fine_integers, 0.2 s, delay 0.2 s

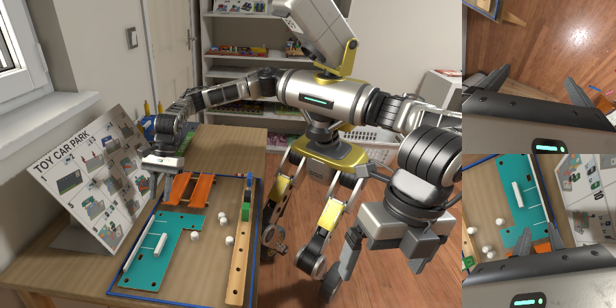R 579 -209 96, 40 23 -89, 49 -87 0, 32. L 531 348 240, 0 0 -100, -75 66 0, 110. Base. Camera 901 355 613, -64 -57 -51, -67 74 2
57899,-20908,9580,-28456,-7351,-6915,3248,53110,34758,24035,-13015,28589,-63,11000,0,0,0

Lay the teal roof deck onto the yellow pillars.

63091,-13516,7225,-28008,-8660,-6714,3248,53121,34742,24055,-13018,28597,-74,11000,-1,-1,-1
